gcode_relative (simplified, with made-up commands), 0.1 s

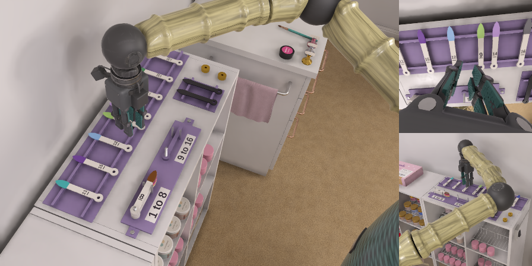R 757 100 80, 0 0 -100, -4 -100 0, 24. Camera 289 515 862, 33 -51 -79, -77 -63 9

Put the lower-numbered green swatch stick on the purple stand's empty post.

G91 G1 X10.5 Y-7.9 Z-7.7 A0.1 B0.2 C5.2 S24.4
